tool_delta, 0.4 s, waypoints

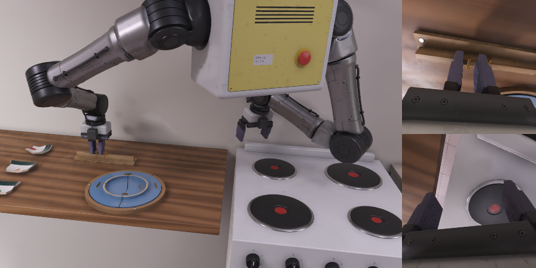R 215 564 1373, -11 98 18, 91 3 41, 94. L -341 638 1345, 1 100 0, 99 -1 -10, 20. Base. Camera 678, 2 38 92, 100 -5 0

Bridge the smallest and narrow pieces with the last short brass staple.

R500500500 L499500504500500500481 B500500500
